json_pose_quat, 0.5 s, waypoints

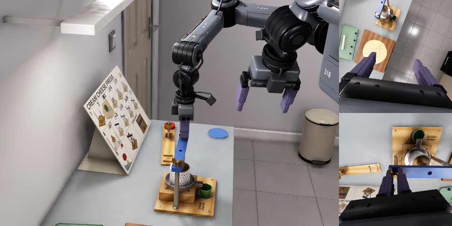R 468 -262 197, -1 -1 -100, 10 100 -1, 14. L 378 172 504, 1 -35 -94, -99 9 -4, 94. Base. Camera 729 1018 907, -14 -89 -44, -99 15 3
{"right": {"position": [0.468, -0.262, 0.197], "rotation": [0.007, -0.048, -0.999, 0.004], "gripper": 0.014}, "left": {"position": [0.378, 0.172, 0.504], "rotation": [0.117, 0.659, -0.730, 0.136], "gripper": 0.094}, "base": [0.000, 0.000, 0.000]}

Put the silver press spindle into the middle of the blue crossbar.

{"right": {"position": [0.469, -0.263, 0.198], "rotation": [0.002, -0.059, -0.998, 0.005], "gripper": 0.044}, "left": {"position": [0.379, 0.172, 0.504]}}
